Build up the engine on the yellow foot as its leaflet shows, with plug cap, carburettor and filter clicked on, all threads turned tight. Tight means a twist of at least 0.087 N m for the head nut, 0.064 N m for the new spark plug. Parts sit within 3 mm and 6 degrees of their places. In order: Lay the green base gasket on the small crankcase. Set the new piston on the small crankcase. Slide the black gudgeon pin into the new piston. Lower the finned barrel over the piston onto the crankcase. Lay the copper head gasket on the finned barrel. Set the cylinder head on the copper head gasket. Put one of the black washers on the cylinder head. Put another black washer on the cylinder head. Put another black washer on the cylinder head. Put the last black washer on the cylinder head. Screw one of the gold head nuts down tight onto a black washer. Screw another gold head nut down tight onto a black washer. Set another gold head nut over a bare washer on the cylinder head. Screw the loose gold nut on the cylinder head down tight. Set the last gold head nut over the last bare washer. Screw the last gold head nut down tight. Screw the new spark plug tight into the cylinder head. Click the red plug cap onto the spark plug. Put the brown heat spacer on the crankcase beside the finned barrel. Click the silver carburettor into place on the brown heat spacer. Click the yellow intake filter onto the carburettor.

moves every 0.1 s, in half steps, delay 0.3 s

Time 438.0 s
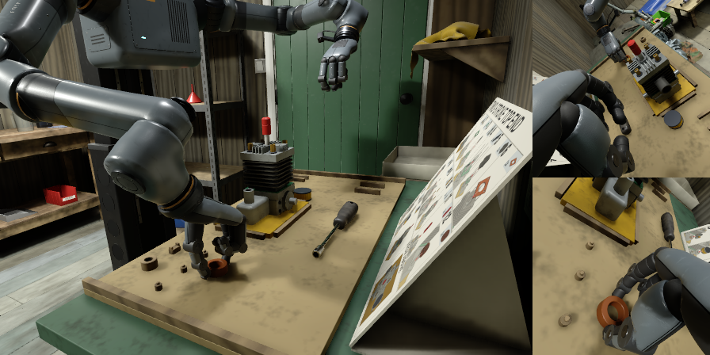C515 R473567367500600499571501570017t517523623i526569625m506544572r487541564e388488391 L542503471500600500551500586004t517468608i525439609m506456575r487460567e519442569

Rm500500497r500500497
R500498500m500500497r500500497
R499492502
R500486504500504500500m500500497r500501498
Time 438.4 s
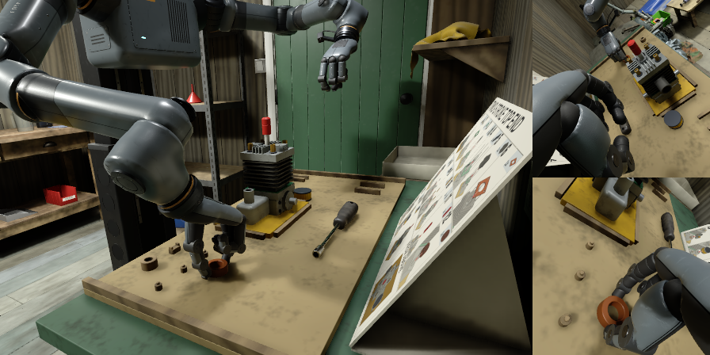C515 R473567367500600499571501570017t516523623i526569625m506544569r487541561e388488391 L542503471500600500551500586004t517468608i525439609m506456575r487460567e519442569

R504474520500516500500
R508462536500532500500
R514454557500550500500m500501498r500501499
R519450575500564500500
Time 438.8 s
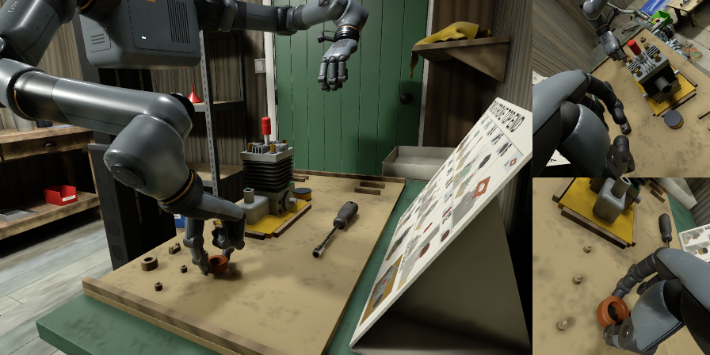C515 R474564369500600499575501566017t516523623i526569625m506544565r487542558e385488391 L542503471500600500551500586004t517468608i525439609m506456575r487460567e519442569

R522446582500570500500e442528550
R525446584500572500500e463548571
R527450585500574500500e484564592
R526456587500576500500
